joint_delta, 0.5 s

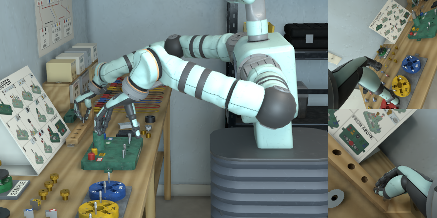R joints 80 57 -87 64 89 -44 45, 673 -327 42, 0 0 -100, 100 1 0, 3, tips 13 30 105, 20 44 105, 5 46 105. L joints -13 88 37 110 121 -83 20, 402 449 225, 0 0 -100, -94 34 0, 81, tips 13 10 103, 18 -89 104, 3 -90 105. Torso joints 256. Base. Camera 193 1699 617, 8 -96 -26, -100 -8 -1

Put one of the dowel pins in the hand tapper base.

R537541521558541445487497t500504499i500498499m500498499 L499499501500500499500500t500500500 B500500500
